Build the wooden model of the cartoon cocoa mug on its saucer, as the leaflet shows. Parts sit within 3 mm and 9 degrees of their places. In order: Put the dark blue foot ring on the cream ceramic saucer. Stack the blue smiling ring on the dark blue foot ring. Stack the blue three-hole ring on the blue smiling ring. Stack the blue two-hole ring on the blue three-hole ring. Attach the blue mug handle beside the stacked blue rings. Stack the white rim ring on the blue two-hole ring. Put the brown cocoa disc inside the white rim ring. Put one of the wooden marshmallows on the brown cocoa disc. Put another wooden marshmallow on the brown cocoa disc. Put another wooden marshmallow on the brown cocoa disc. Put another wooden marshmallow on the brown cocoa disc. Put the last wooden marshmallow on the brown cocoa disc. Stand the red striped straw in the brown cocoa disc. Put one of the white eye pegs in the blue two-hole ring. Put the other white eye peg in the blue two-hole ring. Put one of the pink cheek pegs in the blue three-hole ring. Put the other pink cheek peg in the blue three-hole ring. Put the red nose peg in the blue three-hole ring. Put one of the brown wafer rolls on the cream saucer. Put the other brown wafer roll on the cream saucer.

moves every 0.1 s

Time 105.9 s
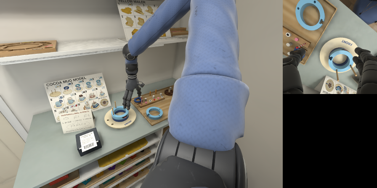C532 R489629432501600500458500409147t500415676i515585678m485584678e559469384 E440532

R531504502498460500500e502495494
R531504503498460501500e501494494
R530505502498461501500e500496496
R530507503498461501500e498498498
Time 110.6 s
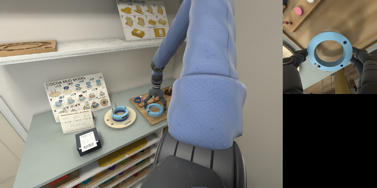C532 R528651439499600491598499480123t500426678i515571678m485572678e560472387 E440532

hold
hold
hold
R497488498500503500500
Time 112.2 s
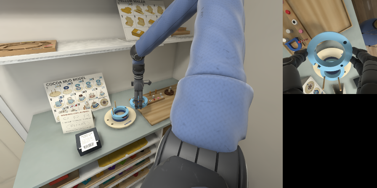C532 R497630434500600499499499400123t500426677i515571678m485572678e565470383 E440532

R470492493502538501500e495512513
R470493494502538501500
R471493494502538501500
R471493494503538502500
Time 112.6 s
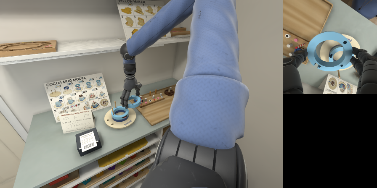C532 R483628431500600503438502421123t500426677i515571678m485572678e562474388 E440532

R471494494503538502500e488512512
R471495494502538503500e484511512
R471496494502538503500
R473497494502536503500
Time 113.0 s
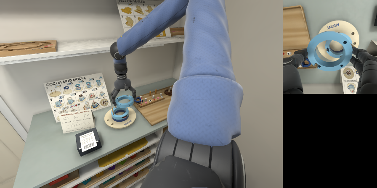C532 R470626429500600507405503468123t500426677i515571678m485572678e556478392 E440532

R476498494502532503500
R482498496502524503500
R488497497501516502500
R495498497501507501500
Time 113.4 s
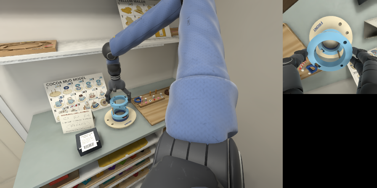C532 R462627428501600509400500506123t500426677i515571678m485572678e552480395 E440532

hold
R500498498500500501500
hold
R500498499500500500500
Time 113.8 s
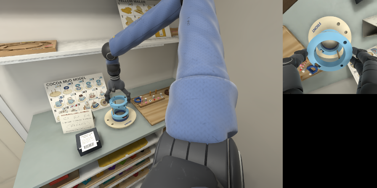C532 R461627428500600509400499508123t500426677i515571678m485572678e552481395 E440532

R500499499
R500501499
R500503499500501500500
R500503499
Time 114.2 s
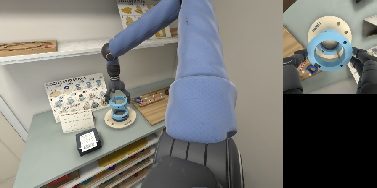C532 R461628428500600509400500508123t500426677i515571678m485572678e551481396 E440532

R500503499
R500502498
R500502498
R500503498
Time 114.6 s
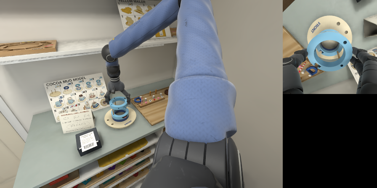C532 R461630428500600509400500509123t500426677i515571678m485572678e550482396 E440532

R501504499
R501503499
hold
R500499498
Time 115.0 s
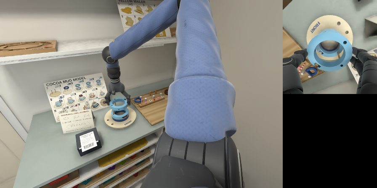C532 R461632428500600509400500509123t500425677i515571678m485572678e550483397 E440532

hold
hold
hold
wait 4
R500508498
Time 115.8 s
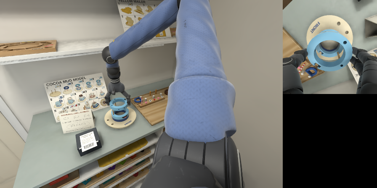C532 R461632428500600509400500509123t500425677i515571678m485572678e550483397 E440532

R500518498e492511508
R500525498e491515511
R500526498e492517512
R500521498e494515510
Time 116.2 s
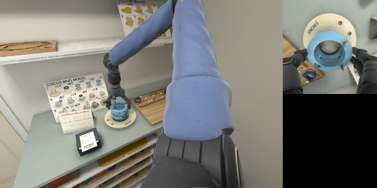C532 R461642428501600509400500509123t500425677i515571678m485571678e546488401 E440532

R500513498
hold
hold
R500498498
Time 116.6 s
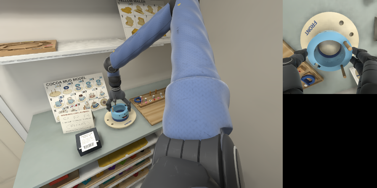C532 R461646427500600509400500509123t500425677i515571678m485571678e545490402 E440532

R500499498
Rt500524502i500481502m500480502
Rt500508501i500494501m500493501
Rt500499500i500501500m500501500
Rt500498500i500502500m500502500
Rt500498500i500503500m500503500
Rt500497500i500504500m500504500
Rt500495500i500507500m500507500
Rt500496500i500506500
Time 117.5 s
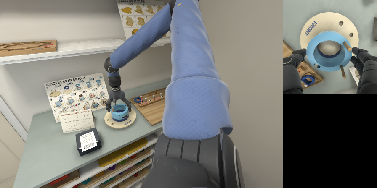C532 R461646427500600509400500509135t500419677i515576678m485577678e545490402 E440532

Rt500498500
Rt500501500i500502500
R501497499t500501500
R501490499
R500481498
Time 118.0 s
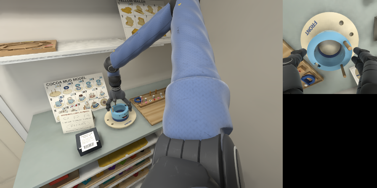C532 R461645428500600509400500509140t500418677i515581678m485581678e546489402 E440532

R500470498
R500463498
R501468498
R500477499e502490493
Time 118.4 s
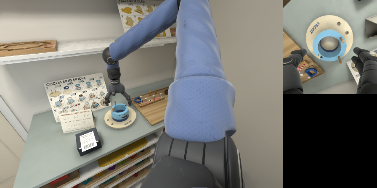C532 R461631428500600509400499509140t500418677i515581678m485581678e550483397 E440532

R500488499
hold
hold
hold
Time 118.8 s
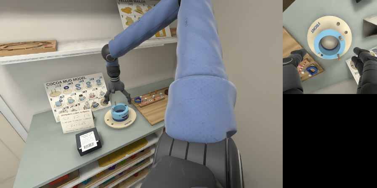C532 R461629428500600509400500509140t500418677i515581678m485581678e550481396 E440532

R510498502t500497500i500503500m500503500
R522498507500501500500
R537499513499501501500t500497500
R548499518498501500500i500501500e540510496
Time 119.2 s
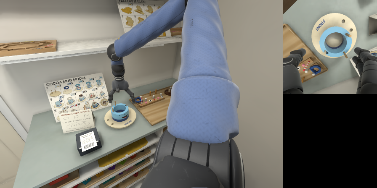C532 R467629430500600509400499509146t500415677i515584678m485584678e560483395 E440532

R556500521498501500500e540508492
R558500522498501500500e538506490
R559500523499502500500e535505489
R558500523499502499500e529502489
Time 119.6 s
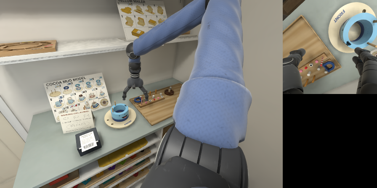C532 R494629442498600505401498511147t500414677i515584678m485584678e577485390 E440532

R560501523498502499500e524501489
R559501522
R560502523499501499500
R561502523499502499500
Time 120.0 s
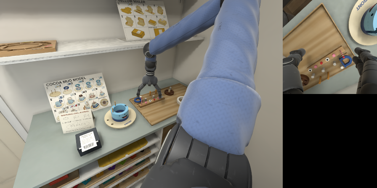C532 R520630453499600502401498513147t500414677i515584678m485584678e588485384 E440532

R559503523498502499500
R560503523e506503498
R559503523499501499500e504504500
R559503523499502500500e504507503
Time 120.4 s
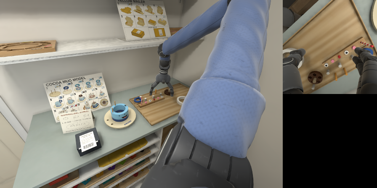C532 R542632463499600500401499515147t500414677i515584678m485584678e593485381 E440532

R559504523498502500500
R560505523
R560506523499502499500
R558506523499502500500
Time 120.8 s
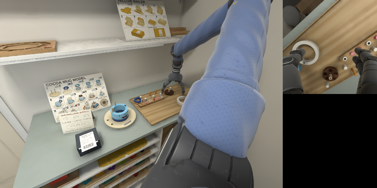C532 R568635474498600497402499517147t500414677i515584678m485584678e595489382 E440532

R558507523499502500500
R558507522499502499500
R558509522499501499500
R558510523499501499500
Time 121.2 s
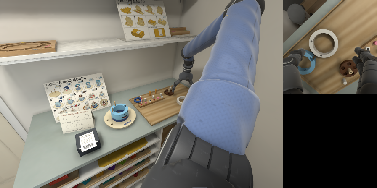C532 R593638485498600494402499520147t500414677i515584678m485584678e595498388 E440532

R558513522499502499500
R557515522499502499500
R551517520
R546519516500501499500
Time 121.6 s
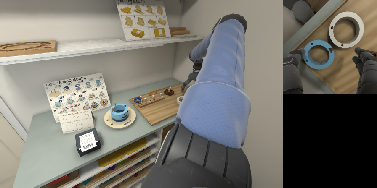C532 R621645497497600491402499522147t500414677i515584678m485584678e593514397 E440532

R531519510500501499500
R516516504
R505509500
R501501498
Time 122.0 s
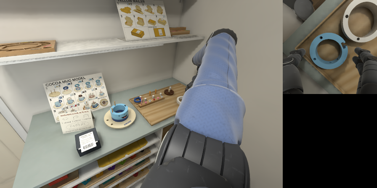C532 R630652500498600491403500523147t500414677i515584678m485584678e593525400 E440532

hold
hold
R501507499
R502514500500500501500
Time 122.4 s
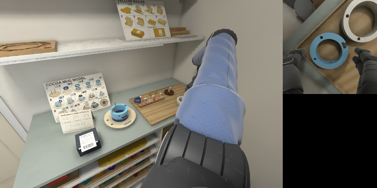C532 R630652501498600491403500523147t500414677i515584678m485584678e593526401 E440532

R502516500
R501511499500500500500
R499504497
R499499497
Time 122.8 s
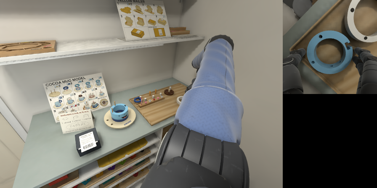C532 R630659501498599490403500523147t500414677i515584678m485584678e593531402 E440532

hold
hold
Rt500505500i500496500m500496500
Rt500513500i500488500m500489500
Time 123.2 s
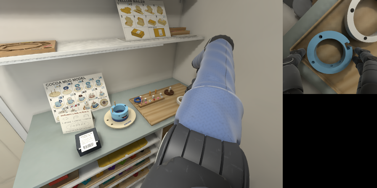C532 R631659501498600491403500523145t500415677i515583678m485583678e593531402 E440532

Rm500489500
Rt500508500i500489500m500489500
Rt500494500i500501500m500501500
Rt500506503i500493502m500493502
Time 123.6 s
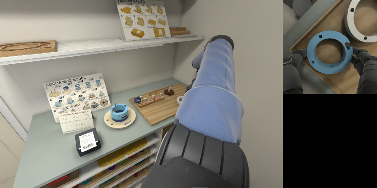C532 R631659501498600491403500523128t500423677i515573678m485573678e593531402 E440532

Rt500521503i500484502m500485502
Rt500534501i500473501m500473501
R499497497t500532501i500474501
R499489497t500532500i500473500m500473500
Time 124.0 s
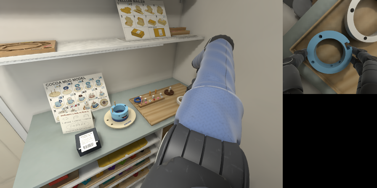C532 R631659501498600491403500523124t500425678i515571679m485571679e593531402 E440532

R499479498
R500474498m500474501
R500477497t500533501m500475501
R499486497
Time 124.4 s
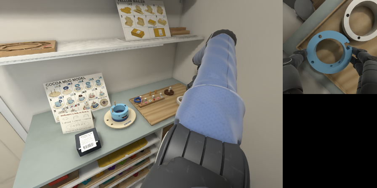C532 R631651501498600491403500523123t500424677i515570678m485570679e593525401 E440532

R499494498
hold
hold
hold
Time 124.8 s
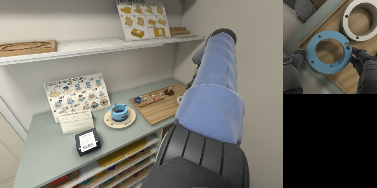C532 R630650501498600490403500523123t500424677i515570678m485570679e592525401 E440532

hold
R499497496
hold
R499497497
